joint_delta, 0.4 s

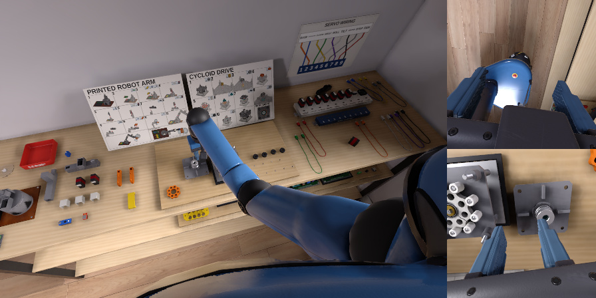R joints -17 28 69 0 -96 11, 582 -58 986, 1 0 -100, -11 99 0, 44. L joints 86 -2 115 0 -113 0, 102 548 1012, 0 1 -100, 100 -8 0, 94. Torso joints 845. Base. Head -15 57. Camera 98 -17 1758, 53 -14 -84, -26 -97 0

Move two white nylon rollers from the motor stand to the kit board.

R588449612499434327472 B500500500
